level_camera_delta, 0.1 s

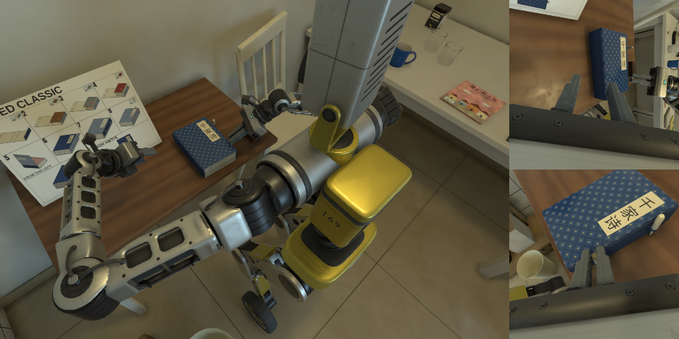R -34 750 658, -73 64 -24, -31 0 95, 8. L -282 675 508, 36 65 67, 75 -63 21, 40. Base. Camera 821, 5 82 57, 100 -6 0

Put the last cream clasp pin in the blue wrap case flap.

R500501500500500500522 L500500500500500500500 B500500500
